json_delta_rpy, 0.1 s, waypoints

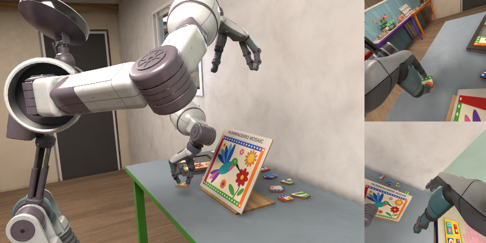R 648 -244 546, 0 0 -100, 100 0 0, 119, tips 21 -14 152, 30 130 154, 6 130 155. L 505 36 64, 5 9 -99, 84 -54 0, 12, tips 22 -36 152, 24 -81 154, 9 -56 79. Base. Camera 221 -1223 538, 23 96 -16, 97 -24 -6

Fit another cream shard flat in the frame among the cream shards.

{"right": {"position": {"x": -0.1, "y": 0.5, "z": 0.0}, "rotation": {"roll": -0.2, "pitch": 0.0, "yaw": 0.0}}, "left": {"position": {"x": 17.8, "y": 72.9, "z": 27.9}, "rotation": {"roll": 0.6, "pitch": -0.6, "yaw": 8.9}, "grip": 0.00, "thumb": {"thumb_x": 1.9, "thumb_y": -14.7, "thumb_z": -3.9}, "index": {"index_x": 1.9, "index_y": 14.3, "index_z": -4.0}, "middle": {"middle_x": 0.0, "middle_y": 0.4, "middle_z": 0.4}}, "base": {"forward": 0.0, "left": -0.1, "turn_left": 0.0}}
